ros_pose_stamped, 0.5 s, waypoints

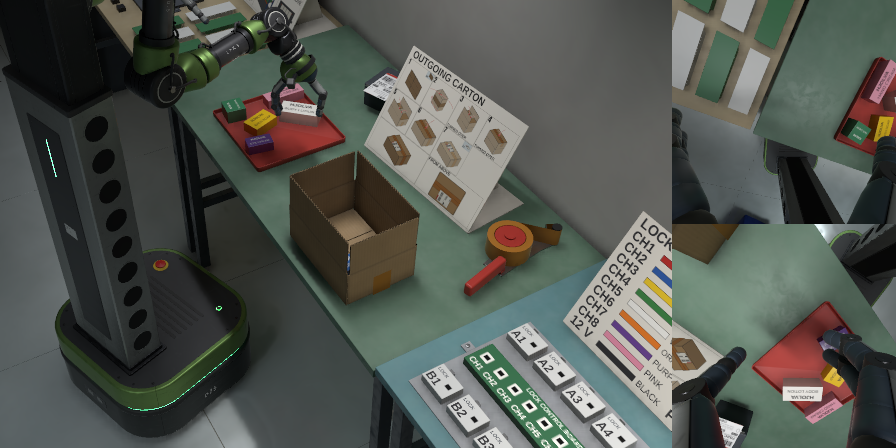R 354 -291 186, -8 -6 -100, -56 83 -1, 85, tips 0 -51 145, 12 50 147, -12 51 147. L 442 243 198, 21 -13 -97, 1 -99 14, 126, tips 0 103 127, 12 -102 129, -12 -103 129. Base. Camera -947 -1543 1513, 55 47 -69, 66 -75 1
right_pose: {position: {x: 0.3536, y: -0.2915, z: 0.1857}, orientation: {x: 0.291, y: -0.956, z: 0.016, w: 0.044}}
right_gripper: {position: 0.0847}
right_thumb: {thumb_x: 0.0000, thumb_y: -0.0512, thumb_z: 0.1454}
right_index: {index_x: 0.0115, index_y: 0.0505, index_z: 0.1469}
right_middle: {middle_x: -0.0115, middle_y: 0.0507, middle_z: 0.1468}
left_pose: {position: {x: 0.4421, y: 0.2433, z: 0.1976}, orientation: {x: 0.992, y: 0.014, z: 0.104, w: 0.069}}
left_gripper: {position: 0.1261}
left_thumb: {thumb_x: 0.0000, thumb_y: 0.1030, thumb_z: 0.1270}
left_index: {index_x: 0.0115, index_y: -0.1021, index_z: 0.1289}
left_middle: {middle_x: -0.0115, middle_y: -0.1026, middle_z: 0.1286}
base: {forward: 0.0000, left: 0.0000, turn_left: 0.000}

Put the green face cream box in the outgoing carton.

right_pose: {position: {x: 0.3803, y: -0.0766, z: 0.1312}, orientation: {x: 0.476, y: -0.876, z: -0.047, w: -0.060}}
right_gripper: {position: 0.0852}
right_thumb: {thumb_x: 0.0000, thumb_y: -0.0514, thumb_z: 0.1454}
right_index: {index_x: 0.0115, index_y: 0.0508, index_z: 0.1469}
right_middle: {middle_x: -0.0115, middle_y: 0.0510, middle_z: 0.1468}
left_pose: {position: {x: 0.4420, y: 0.2431, z: 0.1976}, orientation: {x: 0.992, y: 0.014, z: 0.104, w: 0.069}}
left_thumb: {thumb_x: 0.0000, thumb_y: 0.1031, thumb_z: 0.1271}
left_index: {index_x: 0.0115, index_y: -0.1024, index_z: 0.1287}
left_middle: {middle_x: -0.0115, middle_y: -0.1029, middle_z: 0.1288}
